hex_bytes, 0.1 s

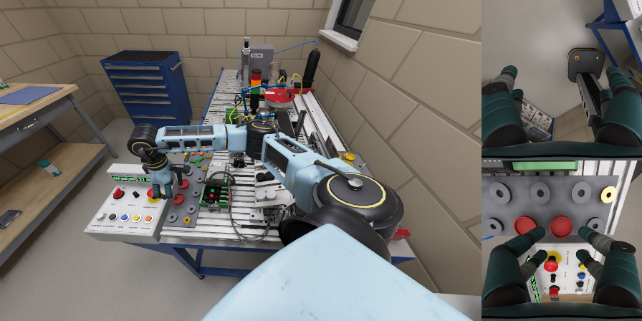R -240 481 322, 1 100 0, -5 0 -100, 42, tips 19 -29 131, 19 30 131, -19 29 131, -19 -29 131. L -442 267 -69, 0 100 0, 70 0 72, 112, tips 19 66 131, 19 -66 131, -19 -66 131, -19 66 131. Base. Head -46 46. Camera 571, 0 72 70, 100 0 0

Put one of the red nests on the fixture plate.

8008008008008008009F0800800800800800800800800800800800800800800800800800800000800800800800800800800800800800800800800800800800800
